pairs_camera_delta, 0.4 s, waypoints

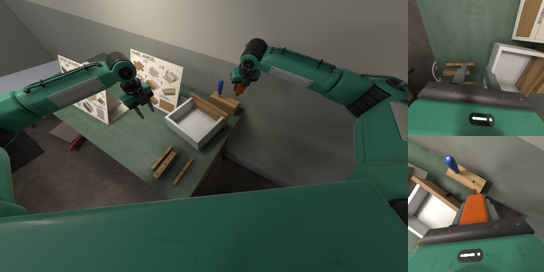R 174 -242 666, 3 16 99, 99 -10 -1, 42. L -256 -105 606, 3 54 84, 67 -64 39, 44. Base. Head -6 55. Camera 671, 0 -56 -83

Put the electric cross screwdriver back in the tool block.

R: position x=-3 y=-57 z=+38 rotation rx=-14.6 ry=+6.4 rz=+19.8 grip=-10 | L: position x=+0 y=+0 z=+0 rotation rx=-0.3 ry=-0.2 rz=+0.3 | base forward=+0 left=+0 turn_left=+0.0
